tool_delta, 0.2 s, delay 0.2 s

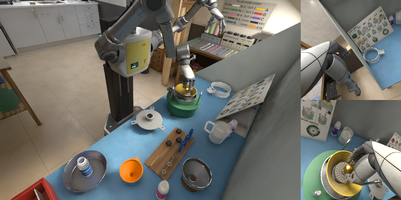R 267 513 737, 0 100 0, 30 0 -95, 35, tips 14 24 134, 26 74 135, 7 76 135, -11 45 65. L 510 268 1191, 0 100 0, -74 0 67, 104, tips 9 10 133, 25 -112 135, 7 -113 135, -11 -113 131. Base. Camera 1464, 4 65 76, 100 -7 0

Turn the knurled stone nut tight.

R501501500500500463499t500501500i500501500m500501500r500499505 L500500500500500500500 B500500500
